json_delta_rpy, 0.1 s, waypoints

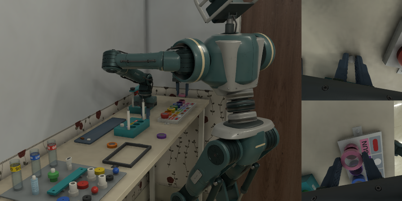R 509 -152 77, 0 0 -100, -84 -53 0, 43. L 404 186 14, 0 0 -100, -84 -54 0, 15. Base. Camera -983 1131 557, 79 -56 -26, -58 -81 -1

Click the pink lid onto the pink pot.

{"right": {"position": {"x": 1.0, "y": 0.4, "z": -21.8}, "rotation": {"roll": -0.4, "pitch": 0.0, "yaw": 0.7}, "grip": 0.30}, "left": {"position": {"x": -5.2, "y": -22.1, "z": 46.9}, "rotation": {"roll": 0.0, "pitch": 0.0, "yaw": -0.1}, "grip": 0.11}, "base": {"forward": 0.0, "left": -0.3, "turn_left": 0.0}}
